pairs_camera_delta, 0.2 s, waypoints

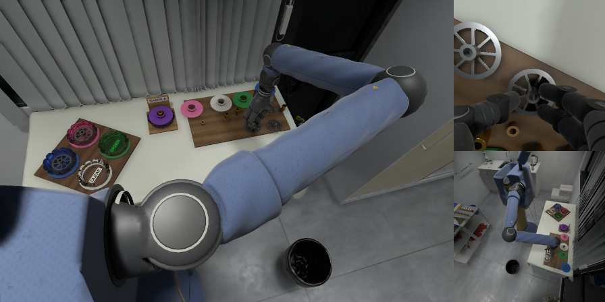R 132 -140 1211, -12 55 83, -78 46 -42, 22, tips 0 -23 177, 15 21 178, -15 21 178. Base. Camera 1908, 7 -51 -86

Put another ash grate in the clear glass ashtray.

position x=-1 y=+9 z=+12 rotation rx=+0.5 ry=+0.1 rz=+0.1 grip=+1 thumb thumb_x=+0 thumb_y=-1 thumb_z=+0 index index_x=+0 index_y=+1 index_z=+0 middle middle_x=+0 middle_y=+1 middle_z=+0
